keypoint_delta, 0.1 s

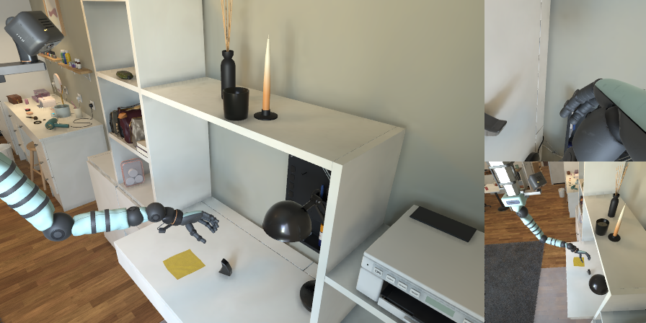R -137 859 1043, 73 57 -37, 45 0 89, 61, tips 15 9 124, 24 85 126, 5 85 125, -14 86 122, -36 86 110. Base. Camera 1056, 0 45 89, 100 0 0

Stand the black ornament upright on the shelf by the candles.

R500520500498500496502500504t500500500i500500500m500500500r500500500l501500500 B500500500
